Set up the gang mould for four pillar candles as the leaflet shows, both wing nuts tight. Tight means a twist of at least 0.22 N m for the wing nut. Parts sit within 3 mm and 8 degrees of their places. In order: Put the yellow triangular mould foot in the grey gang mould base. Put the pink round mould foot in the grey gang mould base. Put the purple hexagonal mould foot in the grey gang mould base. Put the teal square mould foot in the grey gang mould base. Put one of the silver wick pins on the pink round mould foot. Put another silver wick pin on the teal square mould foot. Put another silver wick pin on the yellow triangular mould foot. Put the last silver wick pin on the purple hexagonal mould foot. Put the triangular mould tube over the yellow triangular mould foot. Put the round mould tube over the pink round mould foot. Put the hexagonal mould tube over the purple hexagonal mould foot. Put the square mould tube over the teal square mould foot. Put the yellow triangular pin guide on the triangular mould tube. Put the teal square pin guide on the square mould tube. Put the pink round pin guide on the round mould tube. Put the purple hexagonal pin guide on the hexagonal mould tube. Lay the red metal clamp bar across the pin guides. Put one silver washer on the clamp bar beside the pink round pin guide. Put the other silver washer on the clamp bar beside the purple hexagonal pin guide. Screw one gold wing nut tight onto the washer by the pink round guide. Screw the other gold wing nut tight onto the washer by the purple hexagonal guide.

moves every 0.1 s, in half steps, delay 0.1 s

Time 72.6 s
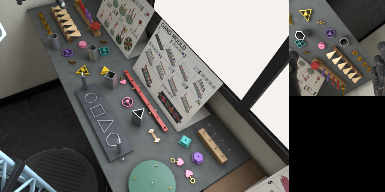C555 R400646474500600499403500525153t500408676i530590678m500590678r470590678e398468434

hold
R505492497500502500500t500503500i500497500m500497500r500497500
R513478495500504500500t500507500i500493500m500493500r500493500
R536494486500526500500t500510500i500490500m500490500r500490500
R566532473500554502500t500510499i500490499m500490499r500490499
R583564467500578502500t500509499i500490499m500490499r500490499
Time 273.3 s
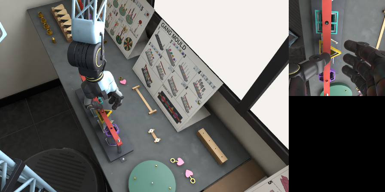C555 R474686369510599505587489549025t500475675i530523678m500523678r470523678e470519428

hold
hold
hold
Rt500496502i500506502m500504501r500506502
Rt500480507i500526505m500520505r500523504
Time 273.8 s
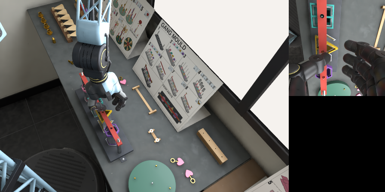C555 R476685368510599505587489549026t500475675i530523678m500523678r470523678e473518425

Rt500456507i500561502m500543505r500557503
Rt500441500i500584485m500555500r500579488
Rt500450494i500565481m500546495r500569480
Rm500528494r500540482
Ri500515490r500517489
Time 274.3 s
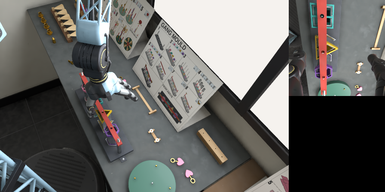C555 R476685368510599505587489549150t500413678i530612667m500586680r470612667e473518425

Ri500513490r500513490
hold
R502494500t500501499m500497499
R504484499500498500500t500506500i500502498m500494500
R517478492500490500500t500509500m500491500e502482489
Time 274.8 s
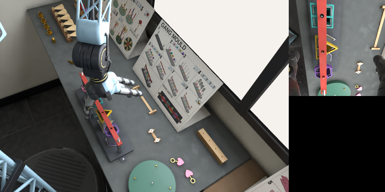C555 R476685368510599505587489549153t500410676i530624658m500587678r470625657e473518425

R538484485500478500500t500510500m500490500e513484483
R554492478498464502500t500510500m500490500e521494477
R564496473497452503500t500508499m500490499
R562500474497446503500t500507499m500490499
R556502477497444503500t500506500m500489500
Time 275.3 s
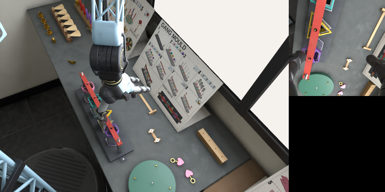C555 R488682363506600507568491573124t500424676i530624657m500571678r470625657e476515421

R554502478497444503500t500506500m500489500
R552502478496442501500t500507500m500489500e506526501
R549502481498442500500t500508500m500489500e502532508
R547502483496444501500t500509500m500489500e502528508
R549504481496444499500t500509500m500488498e503528505
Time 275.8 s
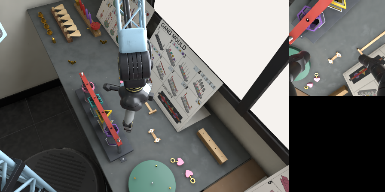C555 R502682358501600506521494598099t500433676i530624657m500555678r470625657e479520419

R550506478496444499500t500509500m500488493e503534505
R549508481496444499500t500509500m500488488e505536503
R551510480496444499500t500509500m500490485
R550518478496444499500t500509500m500490489
R553528480497444497500t500509497m500491494
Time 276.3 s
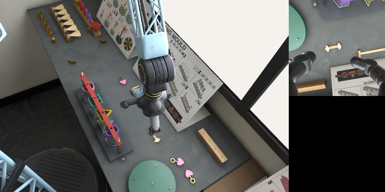C555 R515685352499600502469497595067t500445676i530625657m500535664r470625657e481528420

R549540481497448497500t500510491m500490498
R541556483497452497500t500511487m500490500
R530566487497466497500t500511485m500493500
R517568494t500510489m500495500
R506562499500498498500t500509494m500495500
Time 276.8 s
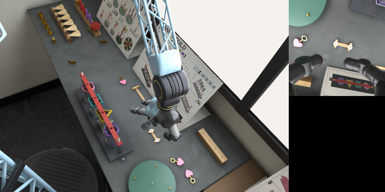C555 R526700348499600500434500575035t500464660i530624657m500522660r470625657e486547416

R500552500t500507498e505548493
R498542500t500506500m500498500e500538498
R498534500t500505501e501530496
R500522500t500506501e500518498
R500512498t500505500
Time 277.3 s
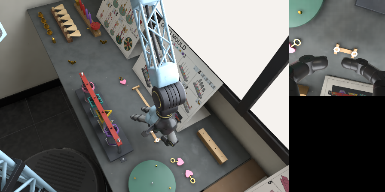C555 R526710348500600500434500575023t500472658i530625657m500519660r470625657e486555415

Rt500505500
Rt500501499m500498499
Rt500503498i500496503m500493497r500498502
R500512502t500503500i500500499m500500499r500500499
R500536502t500503499i500499500m500498499r500499501
